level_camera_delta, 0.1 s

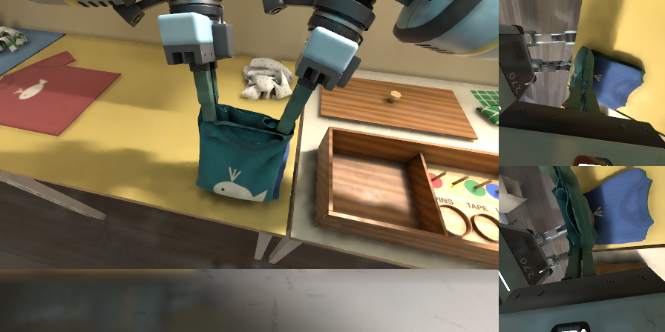R 58 216 215, -34 88 -33, 20 41 89, 5. L -63 214 239, 4 90 -42, 19 41 89, 6. Base. Head 0 58. Camera 394, 0 85 53, 100 0 0

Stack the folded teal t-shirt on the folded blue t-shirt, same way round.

R504512518498500500495 L504512518498500500501 B500500500
